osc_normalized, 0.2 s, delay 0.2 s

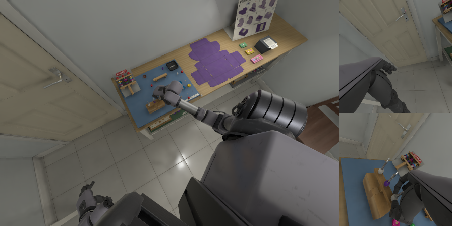R 440 -330 913, 0 0 -100, 99 10 0, 4, tips 15 31 108, 22 56 110, 5 44 67, -12 41 59, -27 39 53. L 390 290 1015, 0 0 -100, -100 0 0, 96, tips 15 12 123, 26 -105 124, 5 -106 125, -16 -106 122, -40 -102 103. Base. Camera 187 -45 1710, 16 -27 -95, -86 -51 0

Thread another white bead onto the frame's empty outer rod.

[0.008, -0.002, -0.001, 0.000, 0.000, 0.000, 0.99, 0.000, 0.000, 0.000, 0.000, 0.000, 0.000, 0.000, 0.000, 0.000, 0.000, 0.000, 0.000, 0.000, 0.000, 0.000, 0.000, 0.000, 0.000, 0.000, 0.000, 0.000, -1.00, 0.000, 0.000, 0.000, 0.000, 0.000, 0.000, 0.000, 0.000, 0.000, 0.000, 0.000, 0.000, 0.000, 0.000, 0.000, 0.000, 0.000, 0.000]
